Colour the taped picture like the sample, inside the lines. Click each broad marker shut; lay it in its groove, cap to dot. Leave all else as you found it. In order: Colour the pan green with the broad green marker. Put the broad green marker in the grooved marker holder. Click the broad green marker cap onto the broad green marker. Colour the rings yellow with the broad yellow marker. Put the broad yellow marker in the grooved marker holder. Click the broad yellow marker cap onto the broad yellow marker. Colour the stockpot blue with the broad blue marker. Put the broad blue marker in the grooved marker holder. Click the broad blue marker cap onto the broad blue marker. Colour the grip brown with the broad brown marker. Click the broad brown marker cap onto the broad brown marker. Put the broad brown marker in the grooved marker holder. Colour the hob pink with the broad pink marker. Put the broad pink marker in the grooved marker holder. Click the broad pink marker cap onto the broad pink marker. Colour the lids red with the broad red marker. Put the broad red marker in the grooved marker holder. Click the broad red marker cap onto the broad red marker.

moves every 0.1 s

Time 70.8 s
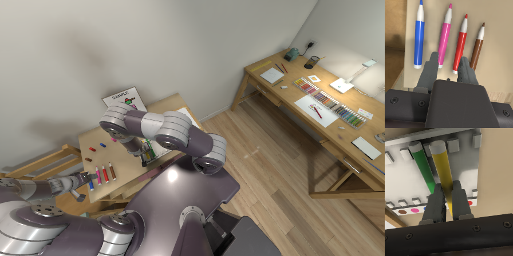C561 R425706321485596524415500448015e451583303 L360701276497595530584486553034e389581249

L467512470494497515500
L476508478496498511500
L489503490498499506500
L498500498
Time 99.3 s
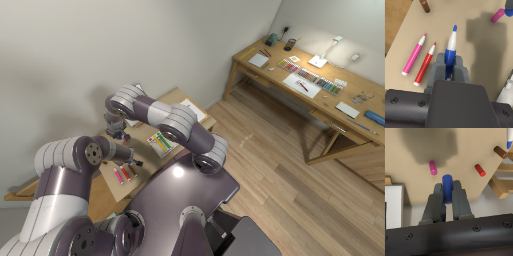C561 R390679337463593498457481412016e457577316 L400686306444581519551516585015e438574272

R537458507489503499500 L497490546506512535500
R537459507489503499500 L503490541511512533500
R535462506489503498500 L510490533515514530500
R529474501491503498500 L517490524518519527500
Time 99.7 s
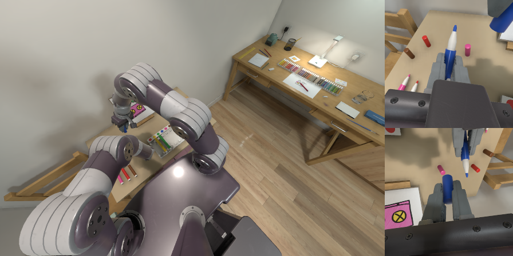C561 R405662340463592486452468418016e470563319 L400683323419543540554530578015e448592280

R520487498494502499500 L523491517519521524500
R511496497497501499500 L526492512518521520500
L525493508515519516500
R500499499499500500500 L516496503509512509500
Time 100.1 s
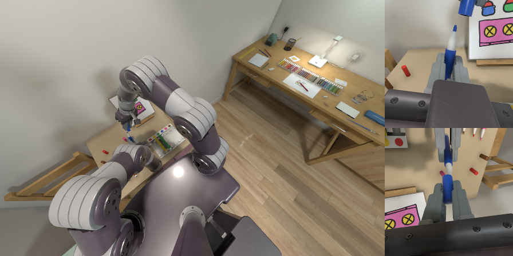C561 R411659340464591482450464421016e474560320 L410679330427506568567530568015e452608280

R500499499
hold
hold
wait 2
R500499499
